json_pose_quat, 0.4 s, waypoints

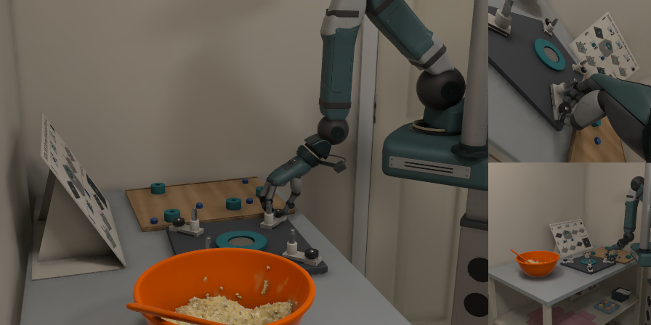R 361 267 45, 15 -1 -99, 66 75 9, 21, tips 15 30 123, 24 67 125, 6 66 124. Base. Camera -313 1591 606, 48 -83 -28, -86 -50 0
{"arm": {"position": [0.361, 0.267, 0.045], "rotation": [0.074, 0.356, 0.931, 0.023], "gripper": 0.021, "thumb": [0.015, 0.030, 0.123], "index": [0.024, 0.067, 0.125], "middle": [0.006, 0.066, 0.124]}, "base": [0.000, 0.000, 0.000]}

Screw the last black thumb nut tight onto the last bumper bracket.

{"arm": {"position": [0.363, 0.268, 0.045], "rotation": [0.014, 0.439, 0.897, 0.051], "gripper": 0.006, "thumb": [0.019, 0.060, 0.112], "index": [0.022, 0.052, 0.121], "middle": [0.005, 0.050, 0.118]}, "base": [0.000, 0.000, -0.001]}
